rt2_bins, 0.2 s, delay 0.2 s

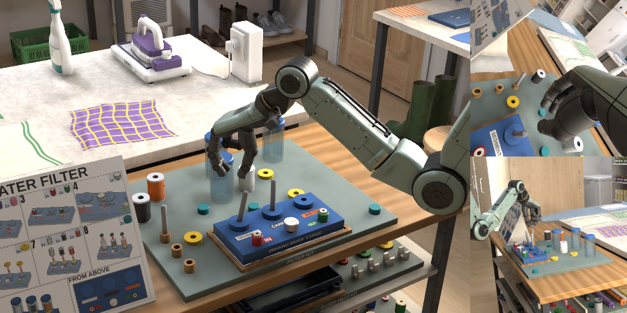R 523 332 186, 2 1 -100, 80 60 2, 22, tips 19 35 149, 31 77 150, 8 76 150, -13 48 80. Base. Camera -564 955 927, 75 -44 -49, -50 -87 0

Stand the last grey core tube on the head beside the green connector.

0 139 163 123 127 129 128 205 128 128 128 128 128 128 128 128 128 128 128 128 128 128 128
